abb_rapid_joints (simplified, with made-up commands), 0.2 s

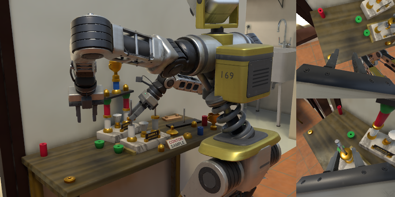R joints 45 22 -71 115 34 -63 24, 391 85 142, 37 61 -71, 86 -52 0, 36. L joints 42 111 -57 137 89 -44 4, 318 341 206, 38 -20 -90, -48 -88 0, 40. Torso joints 367. Base. Camera -617 893 532, 72 -65 -24, -67 -74 -1
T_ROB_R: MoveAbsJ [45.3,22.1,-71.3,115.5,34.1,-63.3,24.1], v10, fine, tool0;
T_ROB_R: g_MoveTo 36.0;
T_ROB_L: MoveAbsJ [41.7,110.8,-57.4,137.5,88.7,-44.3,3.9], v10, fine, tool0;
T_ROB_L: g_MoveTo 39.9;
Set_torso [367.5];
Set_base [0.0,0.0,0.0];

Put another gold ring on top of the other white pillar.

T_ROB_R: MoveAbsJ [43.7,22.3,-72.1,113.9,32.6,-61.1,23.5], v100, fine, tool0;
T_ROB_R: g_MoveTo 0.0;
